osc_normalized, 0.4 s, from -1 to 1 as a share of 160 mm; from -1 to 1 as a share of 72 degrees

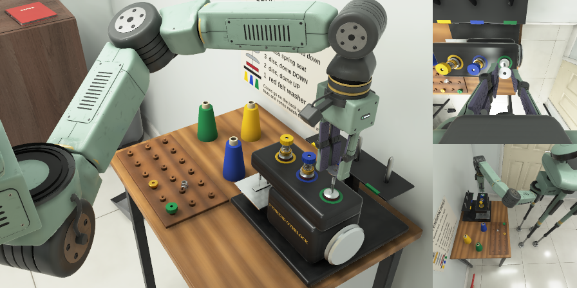R 697 -87 218, 0 0 -100, -1 -100 0, 25. Base. Camera 220 -506 715, 40 70 -59, 85 -52 -3

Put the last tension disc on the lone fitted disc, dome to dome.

[0.002, -0.001, -0.013, -0.002, 0.001, -0.005, 0.67, 0.000, 0.000, 0.000]
